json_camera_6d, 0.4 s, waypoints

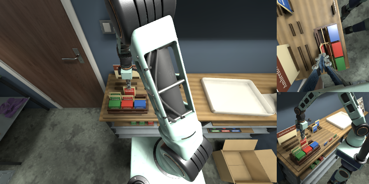R -64 -39 741, 1 57 82, 0 82 -57, 0. Base. Head 0 55. Camera 1581, 0 -57 -82
{"arm": {"position": [-0.064, -0.039, 0.741], "rotation": [1.000, -0.005, -0.008, 0.000, 0.820, -0.573], "gripper": 0.000}, "base": [0.000, 0.000, 0.000], "head": [-0.001, 0.960]}

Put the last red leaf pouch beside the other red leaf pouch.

{"arm": {"position": [-0.079, -0.026, 0.740], "rotation": [1.000, -0.004, -0.006, 0.000, 0.819, -0.574], "gripper": 0.000}, "base": [0.000, 0.000, 0.000], "head": [-0.001, 0.960]}
